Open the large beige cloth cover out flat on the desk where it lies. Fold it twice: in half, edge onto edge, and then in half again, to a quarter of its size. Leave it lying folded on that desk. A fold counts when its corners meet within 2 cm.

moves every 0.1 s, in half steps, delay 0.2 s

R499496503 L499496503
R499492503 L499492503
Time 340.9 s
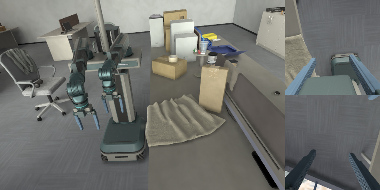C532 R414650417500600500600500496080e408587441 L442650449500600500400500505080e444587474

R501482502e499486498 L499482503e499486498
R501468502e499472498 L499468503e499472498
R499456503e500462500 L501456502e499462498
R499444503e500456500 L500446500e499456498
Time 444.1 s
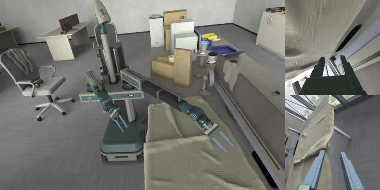C532 R452693459556549433439579507037e405662523 L596695409559552438579450535037e545662469

R548520569543474488497 L504510625550494476497
R548524571543476494500 L502512619553494481500
R548520571544476496500 L502510615554494485500
R548512571544476496500 L501506613553494487500
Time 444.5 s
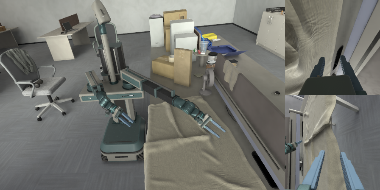C532 R460696471573553457448584517037e404662520 L597696434572554456566428519037e537662484

R549504568544476496500 L501500613553494487500
R548496571544476496500 L500494616554494489500
R549490572544476496500 L499490618555494491500
R549488572544476500497 L500490620557494495500
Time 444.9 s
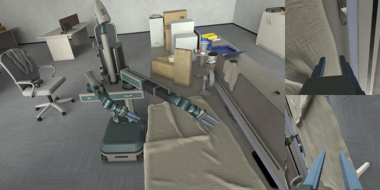C532 R472700488580560493446576536034e411662515 L598699462580558485556418486034e533662492

R547496571541476508500 L498496625556494504500
R547506571537476519500 L497504628554494513497
R545512572535478526500 L494510631550494520500
R542514571533478531500 L494512631548494525500
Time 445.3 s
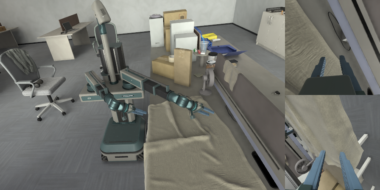C532 R482699502578558523439563548034e422662509 L598698485582556508554427459034e531662501

R539510570532478534500 L492508632550494528500
R540502567530478535500 L493502630548494529500
R536492563529478531500 L493496619543494527500
R534486557527480527500 L493492608537494525500
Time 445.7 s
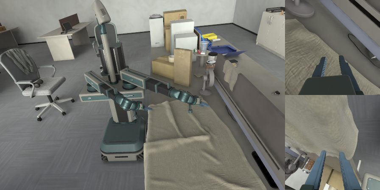C532 R492702519556563553418532548031e442662506 L597701517570561537567461437031e536662512

R526484545522486521500 L493490584529496520500
R516484532515490515500 L495490559522498515500
R505488517 L497490532512498508500
R502494505503498501500
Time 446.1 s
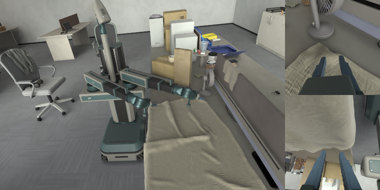C532 R500700531534560572408504540031e461662504 L596700539557560556573493432031e541662521

hold
hold
hold
hold
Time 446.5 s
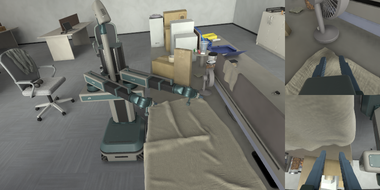C532 R501699533530559575407500537031e464662504 L595700543555559559574499433031e542662523

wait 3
R498506501495500502500 L500504500497500503500
R498516501489500505500 L502514499492500508500
R498526501485500506500 L501526497487500510500
R498530501481500506500 L500530496484500514500
R498526501483500505500 L501524497488500512500
